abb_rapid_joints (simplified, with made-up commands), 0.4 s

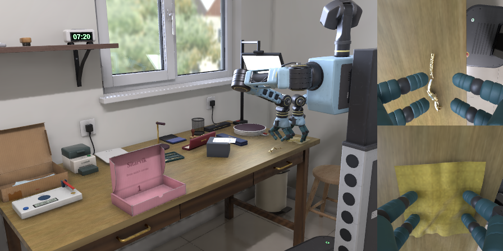R joints 51 43 -77 105 -121 83 43, 416 -154 15, 0 0 -100, -95 -30 0, 60, tips 18 -38 132, 19 38 132, -19 39 132, -19 -38 131. L joints 87 22 -115 111 -103 67 -83, 347 36 46, 0 0 -100, -100 -7 0, 26, tips 19 21 109, 19 -21 109, -19 -21 109, -19 21 109. Torso joints 683. Base. Camera -896 1318 584, 84 -48 -25, -51 -86 -3
T_ROB_R: MoveAbsJ [51.1,43.1,-77.3,104.6,-120.8,82.6,42.8], v10, fine, tool0;
T_ROB_R: g_MoveTo 60.2;
T_ROB_R: Set_thumb [18.5,-38.0,131.7];
T_ROB_R: Set_index [18.6,38.4,131.5];
T_ROB_R: Set_middle [-18.6,39.3,131.6];
T_ROB_R: Set_ring [-18.6,-38.1,130.9];
T_ROB_L: MoveAbsJ [86.8,21.7,-115.5,111.3,-103.3,66.6,-82.7], v10, fine, tool0;
T_ROB_L: g_MoveTo 25.7;
T_ROB_L: Set_thumb [18.6,21.1,108.6];
T_ROB_L: Set_index [18.6,-20.8,108.9];
T_ROB_L: Set_middle [-18.6,-20.8,108.9];
T_ROB_L: Set_ring [-18.6,20.9,108.9];
Set_torso [683.4];
Set_base [0.0,0.0,0.0];

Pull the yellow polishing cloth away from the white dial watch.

T_ROB_R: MoveAbsJ [49.4,44.1,-74.7,103.2,-120.8,82.7,55.2], v40, fine, tool0;
T_ROB_R: g_MoveTo 60.5;
T_ROB_R: Set_thumb [18.5,-38.0,130.6];
T_ROB_R: Set_index [18.6,38.6,131.7];
T_ROB_R: Set_middle [-18.6,37.3,130.6];
T_ROB_R: Set_ring [-18.6,-38.2,131.0];
T_ROB_L: g_MoveTo 25.8;
T_ROB_L: Set_thumb [18.6,21.4,108.6];
T_ROB_L: Set_index [18.6,-21.2,108.6];
T_ROB_L: Set_middle [-18.6,-20.5,108.6];
T_ROB_L: Set_ring [-18.6,20.5,108.6];
Set_base [0.0,-0.1,0.0];
